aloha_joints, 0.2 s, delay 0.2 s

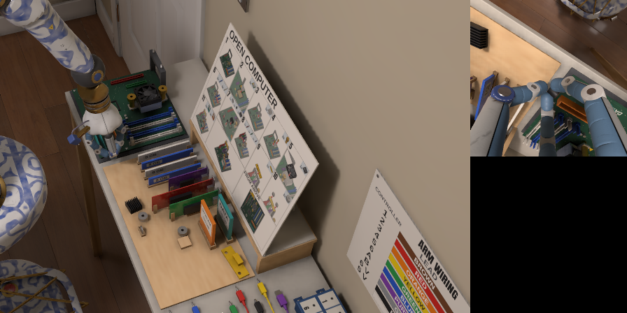R joints -37 24 -23 134 -5 22 -69, 396 52 54, 9 -17 -98, 1 99 -17, 8, tips 0 -10 144, 12 5 145, -12 4 145. Torso joints 522. Base. Camera 121 -1083 1516, 29 55 -78, 91 -40 6
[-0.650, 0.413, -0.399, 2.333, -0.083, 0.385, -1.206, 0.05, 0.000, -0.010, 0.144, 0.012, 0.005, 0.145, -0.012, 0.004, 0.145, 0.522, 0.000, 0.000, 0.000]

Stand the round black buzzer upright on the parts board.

[-0.337, 0.279, -0.333, 2.313, 0.105, 0.477, -1.634, 0.00, 0.000, -0.010, 0.144, 0.006, 0.004, 0.143, -0.007, 0.003, 0.143, 0.522, 0.000, 0.000, 0.000]
